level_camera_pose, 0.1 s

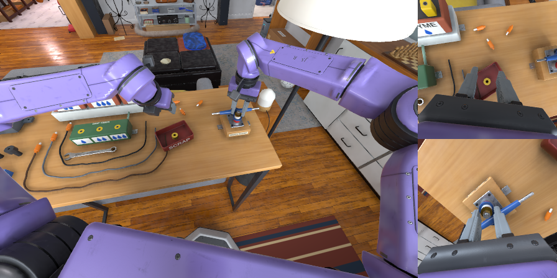R 119 411 420, 0 100 0, -95 0 31, 28. L -137 370 385, 9 86 50, 98 0 -17, 40. Base. Head 10 54. Camera 515, 2 82 57, 100 -2 0
R530603355500600500405500531028 L466593346509586550598500483040 B500500500 E500500

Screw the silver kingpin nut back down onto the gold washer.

hold
